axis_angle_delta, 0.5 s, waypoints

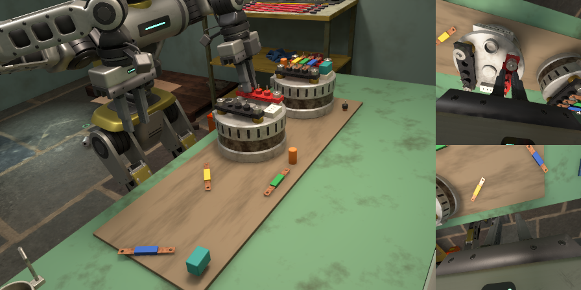R 358 -314 1034, 0 0 -100, 1 -100 0, 30. L 406 10 991, 22 0 -98, -2 100 0, 14. Base. Camera 890 -689 1338, -56 64 -52, 79 61 -10

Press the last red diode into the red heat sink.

right position: 0.2 0.0 -0.1; rotation: 0.34 0.36 0.87 0.1
left position: -0.1 0.1 -0.4; rotation: -0.25 0.97 -0.03 1.0; gripper: 0.0
base: 0.0 0.0 0.0
